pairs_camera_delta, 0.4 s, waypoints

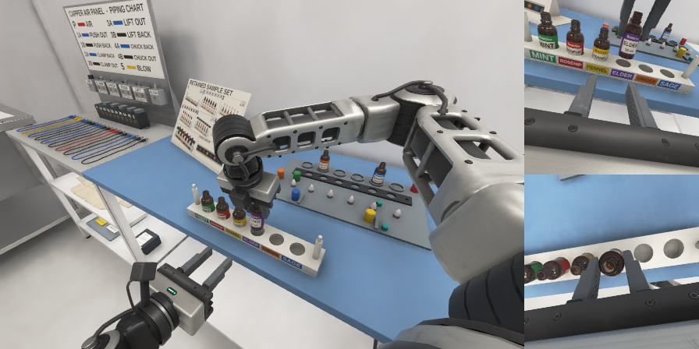R -11 80 479, 15 63 76, 89 25 -39, 32. L -92 171 428, 49 -32 81, 87 27 -41, 41. Base. Camera 422, 0 -84 -55

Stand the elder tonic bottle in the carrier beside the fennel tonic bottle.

R: position x=+0 y=+6 z=+4 rotation rx=+0.0 ry=+0.0 rz=+0.0 grip=-6 | L: position x=+0 y=+0 z=+0 | base forward=+0 left=+0 turn_left=+0.0
